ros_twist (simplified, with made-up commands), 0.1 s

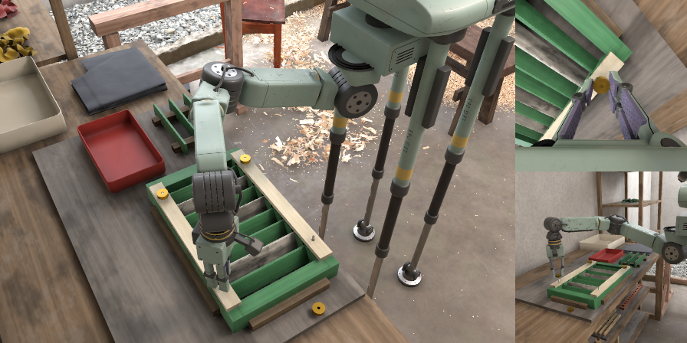R 757 236 125, 1 0 -100, 80 60 1, 25. Base. Camera 1007 747 981, -39 -59 -71, -83 56 0

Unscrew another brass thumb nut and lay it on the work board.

twist: {linear: {x: -0.005, y: 0.003, z: 0.013}, angular: {x: 0.00, y: 0.00, z: 0.00}}
gripper: {position: 0.000}
cmd_vel: {linear: {x: 0.000, y: 0.000}, angular: {z: 0.00}}
